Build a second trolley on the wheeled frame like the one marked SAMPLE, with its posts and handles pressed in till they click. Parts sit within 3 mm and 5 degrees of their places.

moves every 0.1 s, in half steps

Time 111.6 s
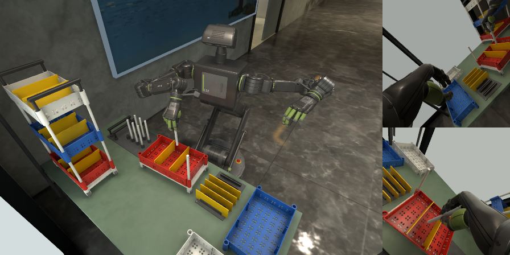C540 R475673456499600499462498408003t515537624i524555625m506556625r490543556l478542551e424653523 L603650433468592478576539552017t515469624i524438625m506438625r490460566l479461559e661652514

R622514473e564450421
R622518475e576444423
R618520477500502500500e583446429
R605522481e582470439
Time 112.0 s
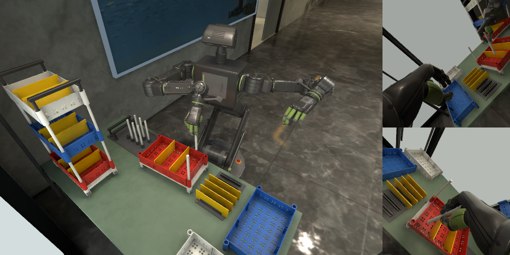C540 R501678451498600498460498408003t515537624i524555625m506556625r490543556l478542551e439641507 L603650433468592478576539552017t515469624i524438625m506438625r490460566l479461559e661652514

R587528485e571500452
R553532492
R524534497
R506524499
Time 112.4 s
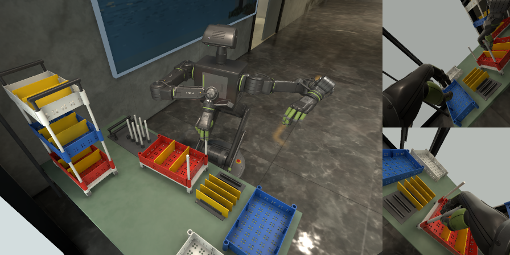C540 R512684449498600498460498408003t515537624i524555625m506556625r490543556l478542551e450642500 L603650433468592478576539552017t515469624i524438625m506438625r490460566l479461559e661652514

R502510500
hold
hold
hold
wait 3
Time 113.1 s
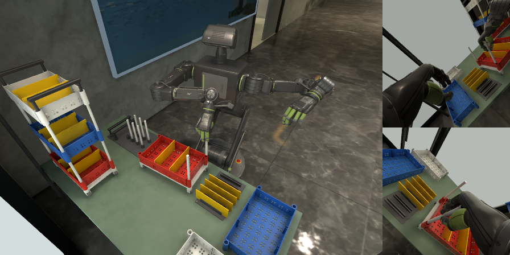C540 R512685449499600498460498408003t515537624i524555625m506556625r490543556l478542551e450643500 L603650433468592478576539552017t515469624i524438625m506438625r490460566l479461559e661652514

R496498504
hold
hold
hold
R500506502500500502500
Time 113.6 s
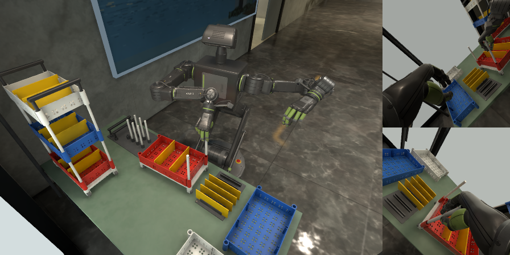C540 R512685449499600498460498408003t515537624i524555625m506556625r490543556l478542551e450643500 L603650433468592478576539552017t515469624i524438625m506438625r490460566l479461559e661652514

R500514502500500504500
R500522502502500504500
R498524500
R498516500500500500500
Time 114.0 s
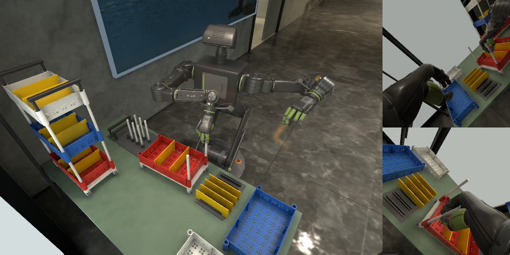C540 R512690450496600499460498408003t515537624i524555625m506556625r490543556l478542551e451645499 L603650433468592478576539552017t515469624i524438625m506438625r490460566l479461559e661652514

hold
hold
hold
R498508500t500510497i498495498
R498518500
